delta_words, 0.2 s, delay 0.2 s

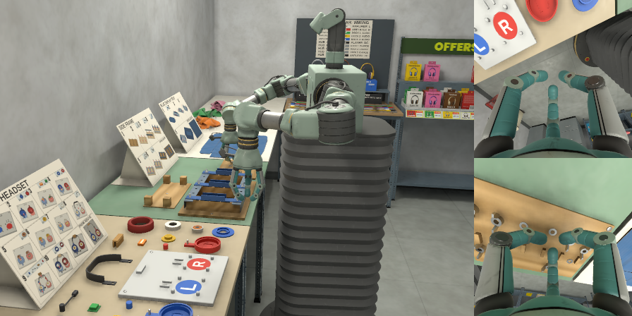R -25 675 2201, 0 100 0, 35 0 94, 22, tips 0 -19 132, 16 10 133, -16 9 133. L 37 514 1319, 0 100 0, 6 0 100, 21, tips 0 19 146, 16 -9 147, -16 -9 147. Base. Camera 702, 0 29 96, 100 -1 0

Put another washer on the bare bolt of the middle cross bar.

R right 1 down 31 open 1t500499500i500500500m500500500 L right 0t500500501i500500500m500500500 B500500500
